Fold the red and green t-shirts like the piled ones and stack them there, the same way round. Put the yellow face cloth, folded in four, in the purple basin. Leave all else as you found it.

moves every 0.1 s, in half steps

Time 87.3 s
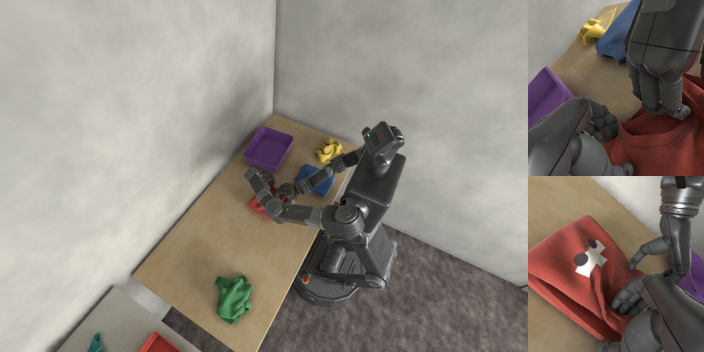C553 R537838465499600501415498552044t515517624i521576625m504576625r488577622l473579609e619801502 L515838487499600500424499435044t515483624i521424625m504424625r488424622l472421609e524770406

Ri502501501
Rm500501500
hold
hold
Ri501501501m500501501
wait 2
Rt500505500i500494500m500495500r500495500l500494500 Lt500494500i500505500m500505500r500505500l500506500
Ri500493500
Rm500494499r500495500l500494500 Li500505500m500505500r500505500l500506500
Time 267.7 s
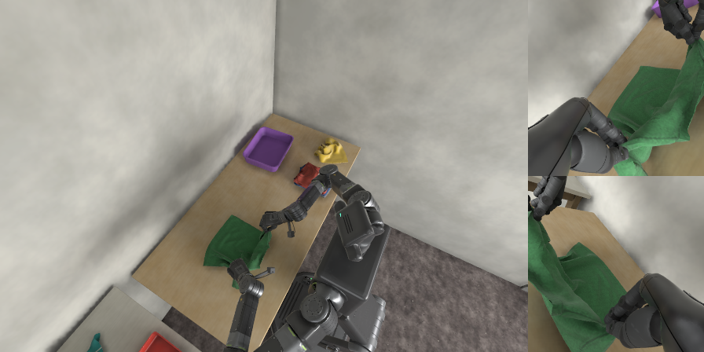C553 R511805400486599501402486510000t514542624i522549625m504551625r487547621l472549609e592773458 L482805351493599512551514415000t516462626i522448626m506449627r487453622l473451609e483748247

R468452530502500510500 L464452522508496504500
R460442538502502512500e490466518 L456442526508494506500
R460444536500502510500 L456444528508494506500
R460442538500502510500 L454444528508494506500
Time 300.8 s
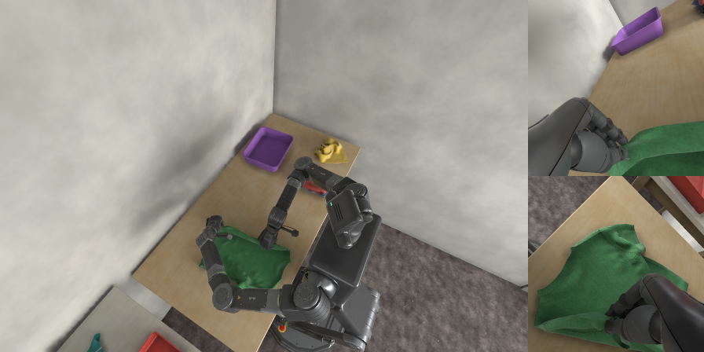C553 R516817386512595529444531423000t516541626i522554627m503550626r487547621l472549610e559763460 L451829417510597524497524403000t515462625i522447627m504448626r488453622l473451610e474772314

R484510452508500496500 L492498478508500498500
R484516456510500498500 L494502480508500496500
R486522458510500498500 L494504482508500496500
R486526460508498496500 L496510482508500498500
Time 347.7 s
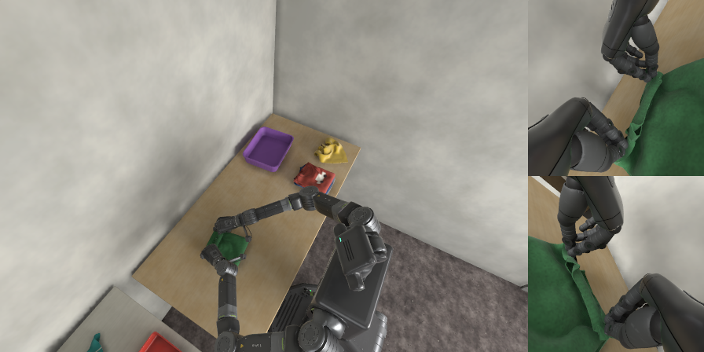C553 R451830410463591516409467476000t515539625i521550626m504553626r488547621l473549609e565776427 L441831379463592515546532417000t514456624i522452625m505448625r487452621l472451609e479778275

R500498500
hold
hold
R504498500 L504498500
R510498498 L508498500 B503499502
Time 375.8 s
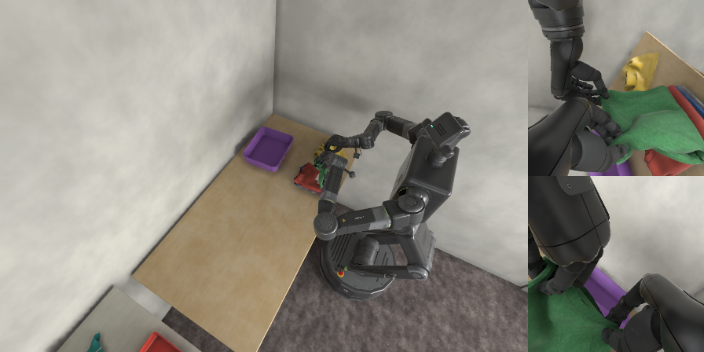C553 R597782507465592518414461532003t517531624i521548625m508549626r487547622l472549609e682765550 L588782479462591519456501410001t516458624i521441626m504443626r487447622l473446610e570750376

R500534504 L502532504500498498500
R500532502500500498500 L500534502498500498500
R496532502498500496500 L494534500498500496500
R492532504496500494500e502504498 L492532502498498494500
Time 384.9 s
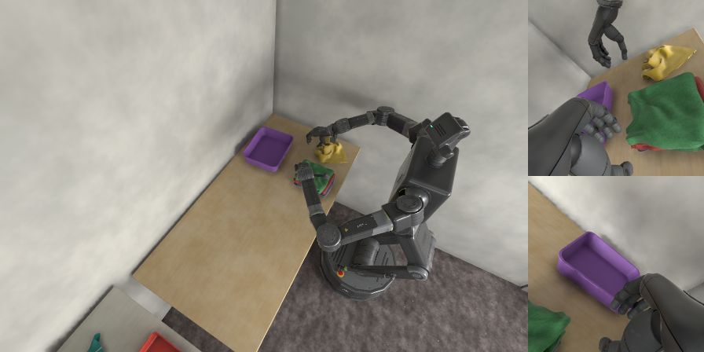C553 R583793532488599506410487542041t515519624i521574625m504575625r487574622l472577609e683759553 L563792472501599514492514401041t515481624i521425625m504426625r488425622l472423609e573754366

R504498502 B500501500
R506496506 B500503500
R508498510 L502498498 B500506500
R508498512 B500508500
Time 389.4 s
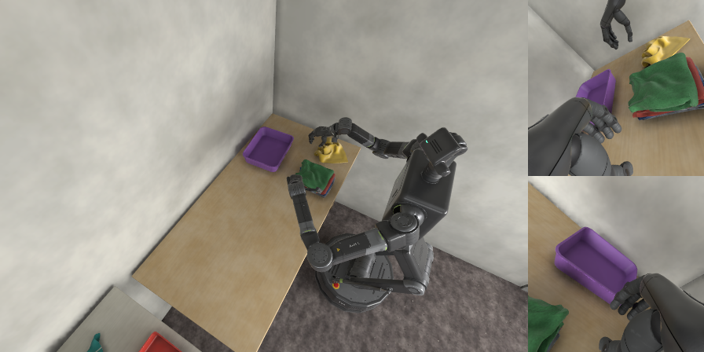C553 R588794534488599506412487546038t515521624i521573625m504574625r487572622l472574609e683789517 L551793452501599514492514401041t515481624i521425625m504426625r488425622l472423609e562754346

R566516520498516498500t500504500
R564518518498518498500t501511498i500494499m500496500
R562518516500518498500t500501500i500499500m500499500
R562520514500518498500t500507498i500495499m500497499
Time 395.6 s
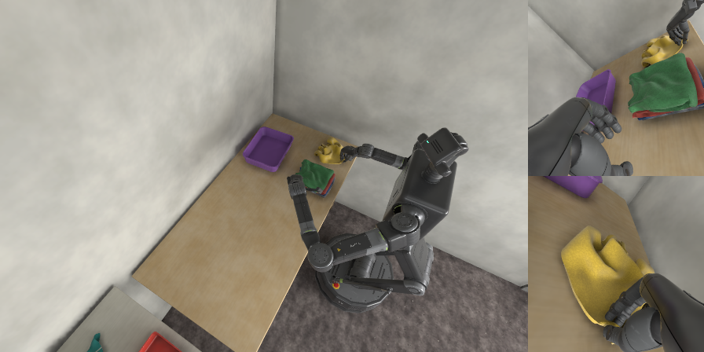C553 R639839540496600507448492585004t515536625i522554626m504554626r487549622l472554609e729800490 L551792452501599514492514401041t515481624i521425625m504426625r488425622l472423609e562754346

Rt500505499i499497499m500498499l500494500
R502506498t501518494i498489496m500494497
Rt502530487i498483493m501491495
R502504498498500498500t504537482i498478491m501488495
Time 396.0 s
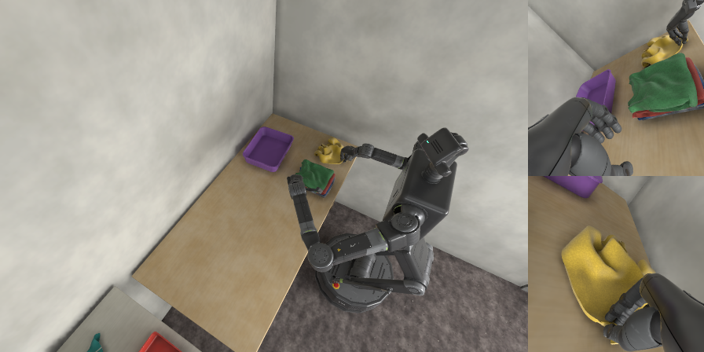C553 R639839540496600507448492585002t516537626i522553626m504554626r487547622l472549609e729800490 L551792452501599514492514401041t515481624i521425625m504426625r488425622l472423609e562754346

hold
Rt503537482
Rt504538482i496480491m501488495
Ri497479490m501488494
hold
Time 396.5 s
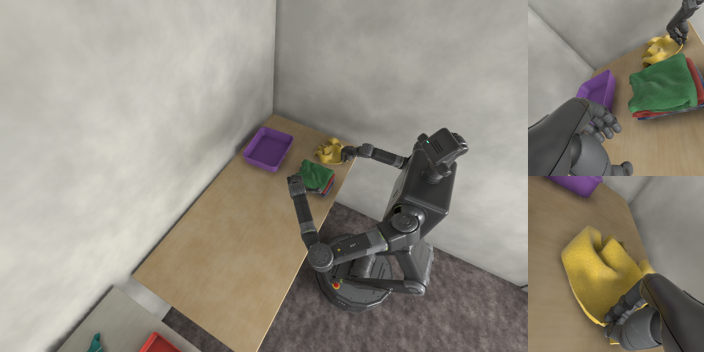C553 R640839540496600506448493585000t515537626i523551626m504553626r487547622l472549609e729800490 L551792452501599514492514401041t515481624i521425625m504426625r488425622l472423609e562754346

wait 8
R502504498
hold
hold
hold
R500484500
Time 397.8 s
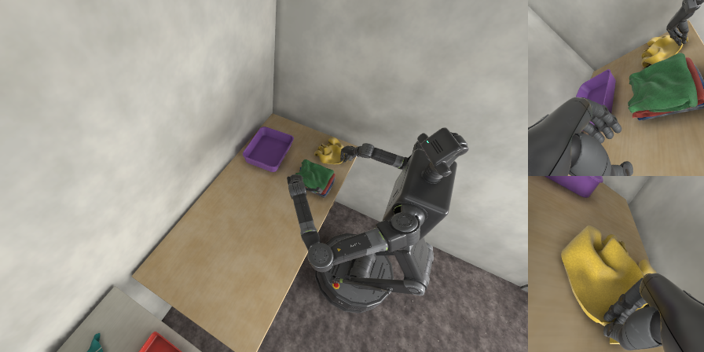C553 R640838540497600506448493585000t515538625i523552626m504553626r487547622l472549609e729800490 L551792452501599514492514401041t515481624i521425625m504426625r488425622l472423609e562754346

R500470500498500500500
R498460502
R496458502500498500500
R494458504502496502500
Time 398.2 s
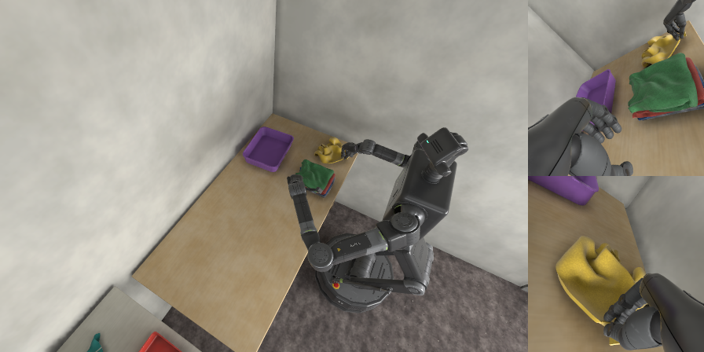C553 R639830540496600506447493584000t515538625i523553626m504553626r487547622l472549609e728799493 L551792452501599514492514401041t515481624i521425625m504426625r488425622l472423609e562754346

R494458504504494504500
R492460506506494504500
R490460506506494504500
R488460508504494502500
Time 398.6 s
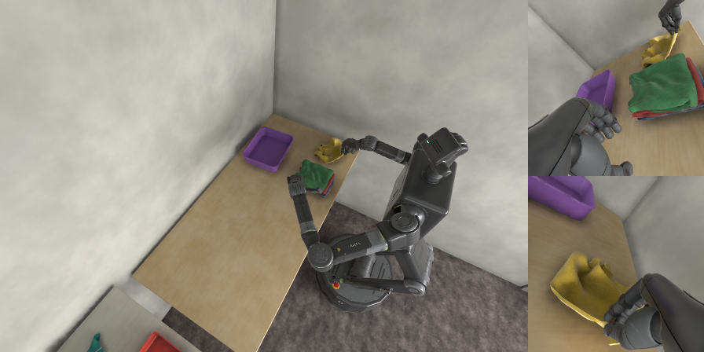C553 R637822542493599509443488582000t516538625i523553626m504553626r487547622l472549609e728797496 L551792452501599514492514401041t515481624i521425625m504426625r488425622l472423609e562754346

R488462508504494502500
R492476504
hold
R500498500
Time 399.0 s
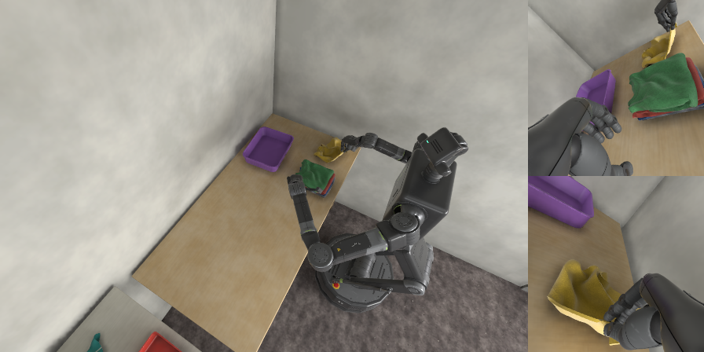C553 R636818543492599511442487580000t516538625i523553626m504553626r487547622l472549609e727796499 L551792452501599514492514401041t515481624i521425625m504426625r488425622l472423609e562754346

hold
hold
hold
hold
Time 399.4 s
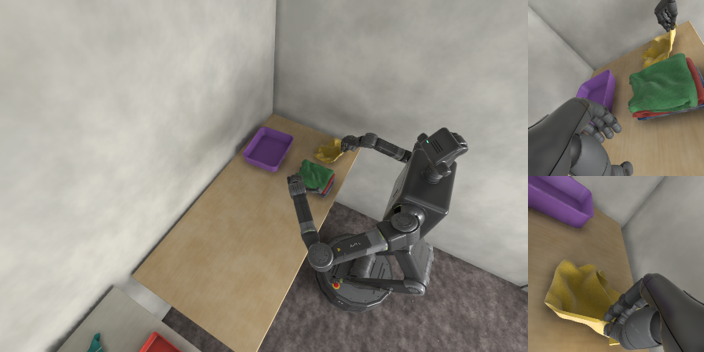C553 R636818543492599511442487580000t516538625i523553626m504553626r487547622l472549609e727796499 L551792452501599514492514401041t515481624i521425625m504426625r488425622l472423609e562754346

hold
hold
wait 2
R486476506504496504500
R474456512508490506500
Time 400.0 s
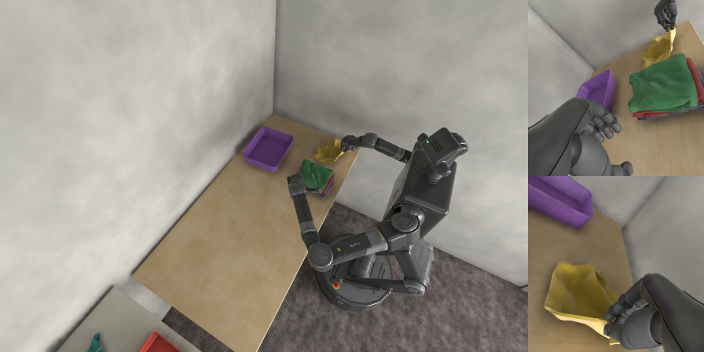C553 R635817543491599512441485580000t516538625i523553626m504553626r487547622l472549609e727796500 L552792452501599514492514401041t515481624i521425625m504426625r488425622l472423609e562754346

R468446516508488508500
R470446514508490508500
R470444514508490508500
R472444512508490506500e482482534
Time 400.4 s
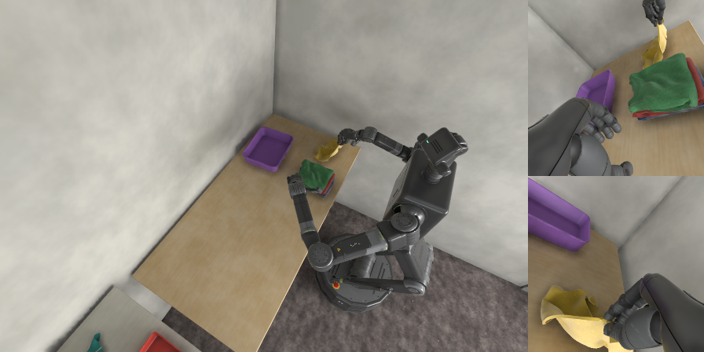C553 R628805547485597517436477573000t516538625i523553627m504553627r487547622l472549609e722793506 L551792452501599514492514401041t515481624i521425625m504426625r488425622l472423609e562754346

R474444512506492506500
R474442510506490508500
R474442510508490508500
R474442510508492508500
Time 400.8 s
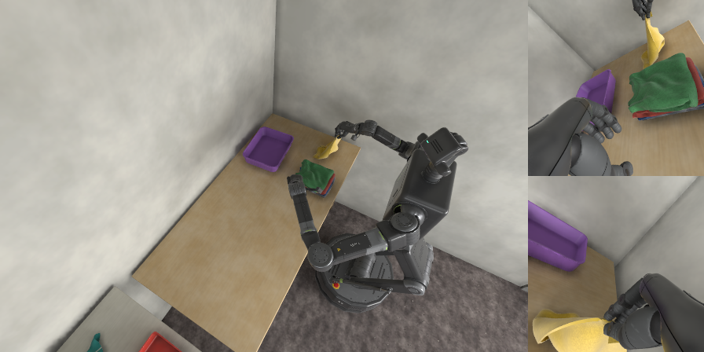C553 R622793550479596521432470567000t516538625i523553627m504553627r487547622l472549609e718790513 L551792452501599514492514401041t515481624i521425625m504426625r488425622l472423609e562754346

R476442510506492508500
R476440510506492508500
R476440508506492508500
R476440506506494508500
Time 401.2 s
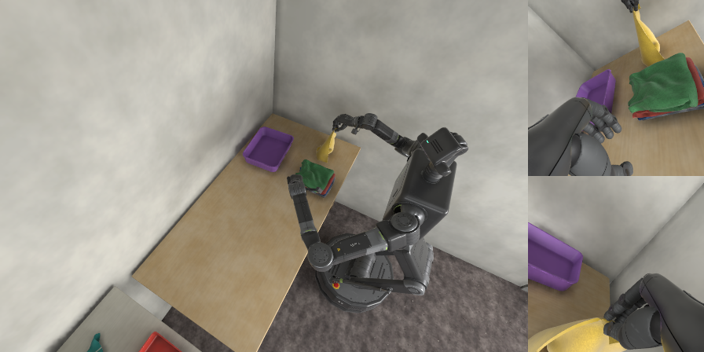C553 R616781552472593523430464562000t516539625i523553627m504553627r487547622l472549609e713786518 L551792452501599514492514401041t515481624i521425625m504426625r488425622l472423609e562754346

R478438506506494508500
R478440504506492506500
R480440504506492506500
R480440502506494508500
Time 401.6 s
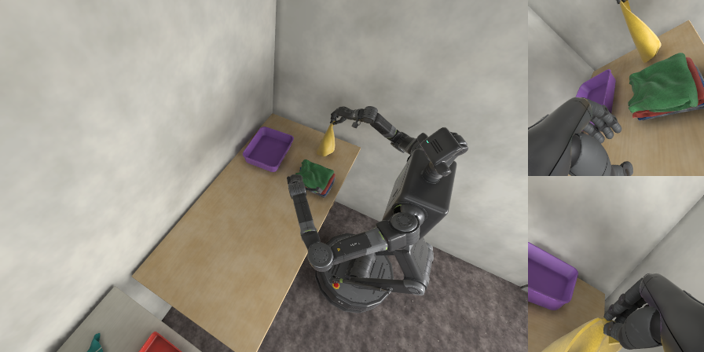C553 R611768554467591526429458557000t516539625i523554627m504553627r487547622l472549609e707781524 L551792452501599514492514401041t515481624i521425625m504426625r488425622l472423609e562754346

R480438502506494510500
R480438500506492508500
R482436500506492508500
R484436498506492508500
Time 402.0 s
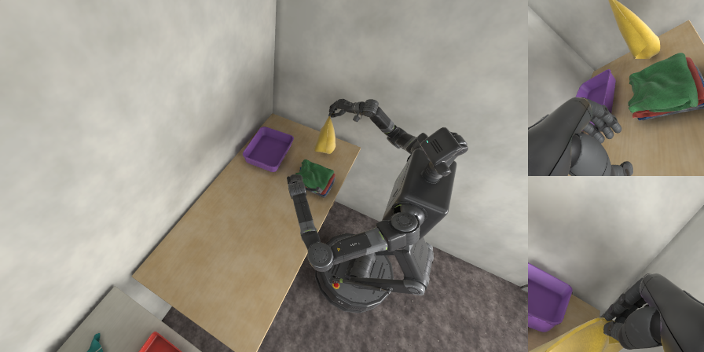C553 R606755555460587528429451551000t516539625i523553627m504553627r487547622l472549609e701777528 L551792452501599514492514401041t515481624i521425625m504426625r488425622l472423609e562754346

R484438494506494508500
R482438492504494506500
R482438490504494506500
R480438488504494508500
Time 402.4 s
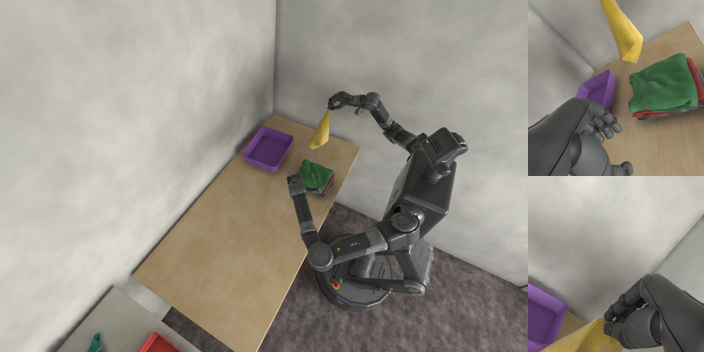C553 R602742554455585529429447546000t516539625i523553627m504553627r487547622l472549609e695771532 L551792452501599514492514401041t515481624i521425625m504426625r488425622l472423609e562754346

R482440484504494508500
R482440480504494506500
R484440476504494506500
R486442474504496506500
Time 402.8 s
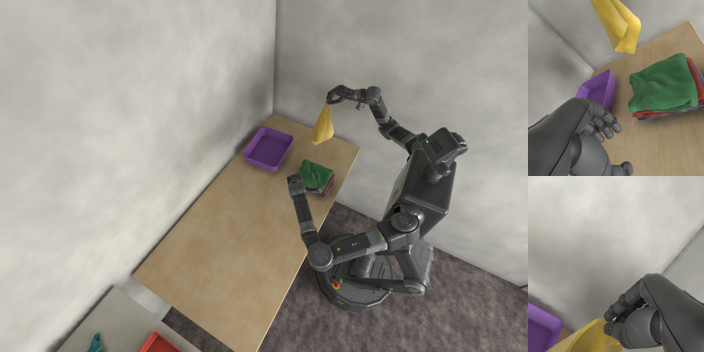C553 R597730551450582529430442541000t516539625i523553627m504553627r487547622l472549609e687766534 L551792452501599514492514401041t515481624i521425625m504426625r488425622l472423609e562754346

R486442470504498508500
R486444466
R484448462502500506500
R482450460504500506500
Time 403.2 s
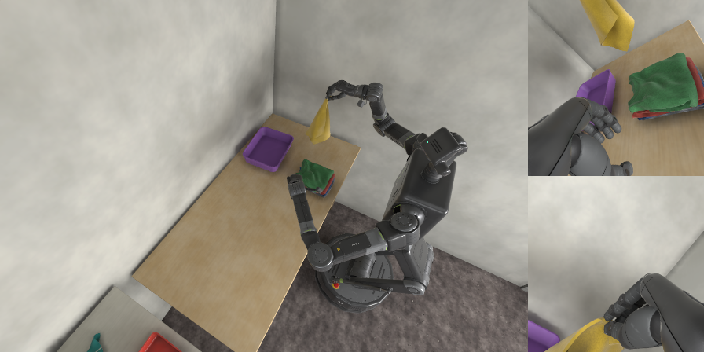C553 R594718544446579531432438540000t516539625i523553627m504553627r487547622l472549609e678760535 L551792452501599514492514401041t515481624i521425625m504426625r488425622l472423609e562754346

R480454458504500506500
R482456458
R490472472
hold
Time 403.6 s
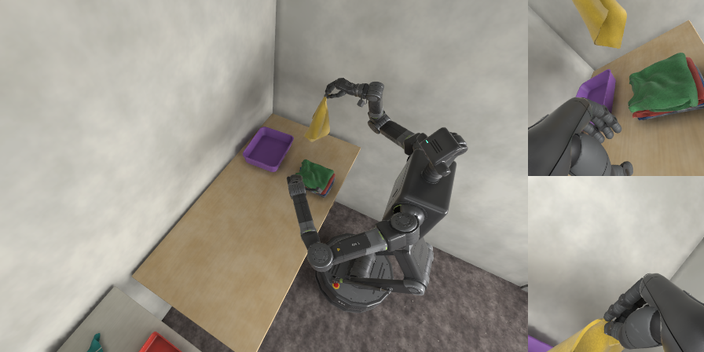C553 R590710537444577532434436538000t516540625i523553627m504553627r487547622l472549609e669754535 L551792452501599514492514401041t515481624i521425625m504426625r488425622l472423609e562754346

hold
R502498500
hold
hold
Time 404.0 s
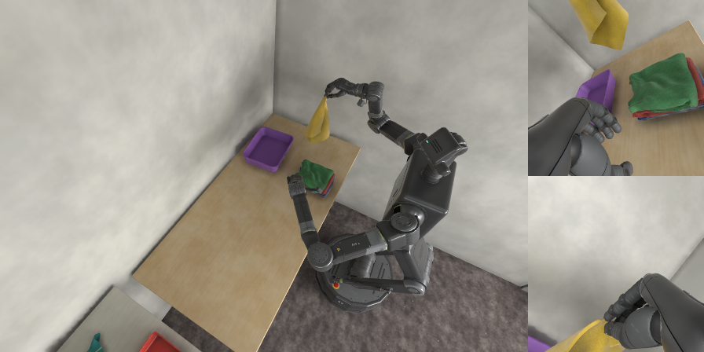C553 R590710537444577532434436539000t516540625i523553627m504553627r487547622l472549609e669754534 L551792452501599514492514401041t515481624i521425625m504426625r488425622l472423609e562754346

R502498498
hold
hold
hold
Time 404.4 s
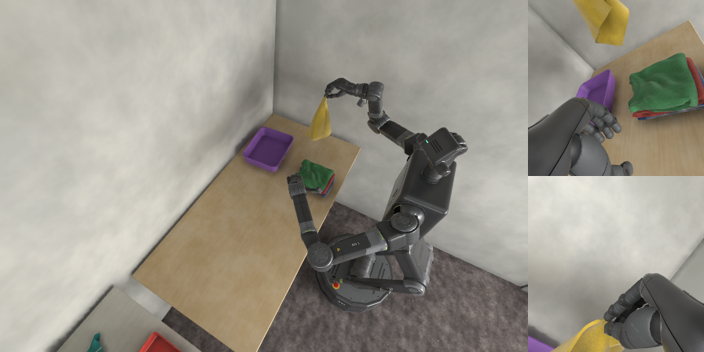C553 R589710537444577532434436538000t516540625i523553627m504553627r487547622l472549609e669754534 L551792452501599514492514401041t515481624i521425625m504426625r488425622l472423609e562754346

hold
hold
hold
hold
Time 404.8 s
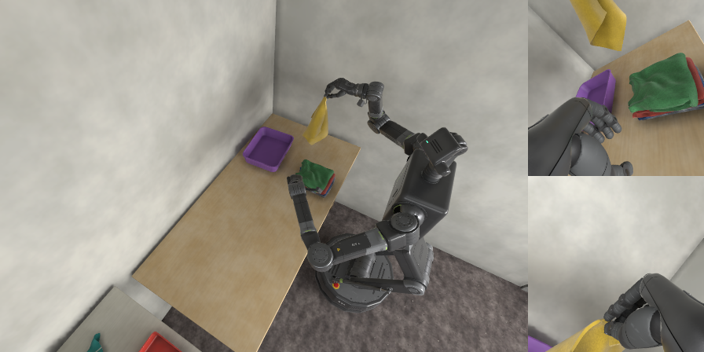C553 R589710537444577532434436538000t516540625i523553627m504553627r487547622l472549609e669754534 L551792452501599514492514401041t515481624i521425625m504426625r488425622l472423609e562754346

hold
hold
hold
hold
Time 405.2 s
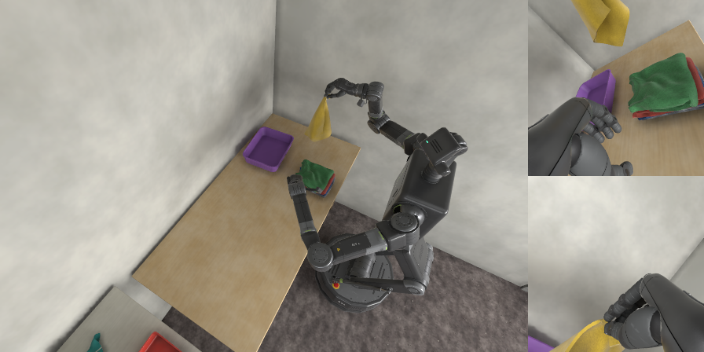C553 R590710537444577532434436538000t516540625i523553627m504553627r487547622l472549609e669754534 L551792452501599514492514401041t515481624i521425625m504426625r488425622l472423609e562754346

hold
hold
hold
hold
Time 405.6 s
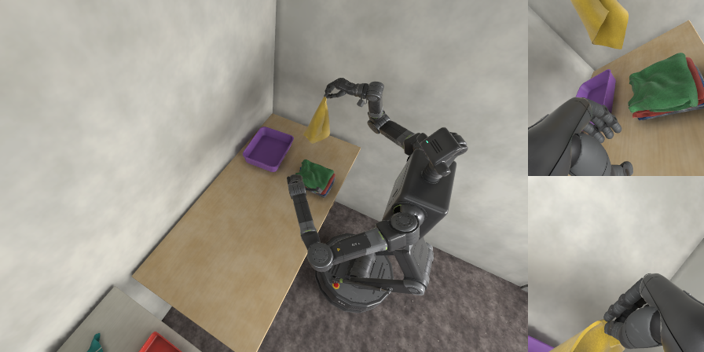C553 R590710537444577532434436538000t516540625i523553626m504553627r487547622l472549609e669754534 L551792452501599514492514401041t515481624i521425625m504426625r488425622l472423609e562754346

hold
hold
hold
hold
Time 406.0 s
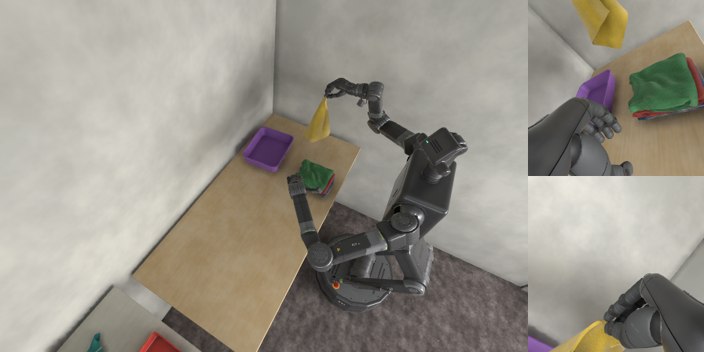C553 R590710537444577532434436538000t516540625i523553626m504553627r487547622l472549609e669754534 L551792452501599514492514401041t515481624i521425625m504426625r488425622l472423609e562754346

hold
B500503500
B500510500
B500521500
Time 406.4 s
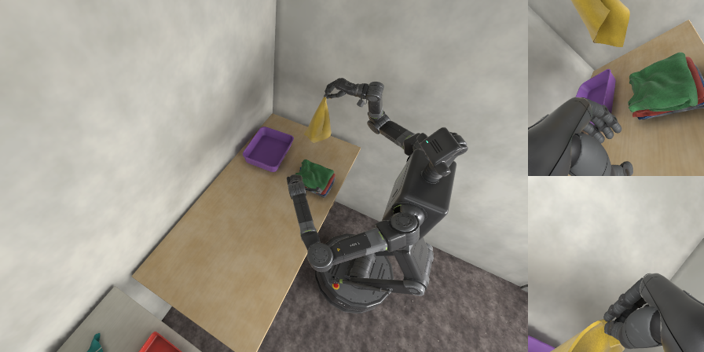C553 R589710536444577532434436539000t516540625i523553626m504553627r487547622l472549609e668754533 L551792451501599514492514401041t515481624i521425625m504426625r488425622l472423609e561754344

R496496490502500500500 B500532500
B500542500
R496494486 B500549501
B500555501
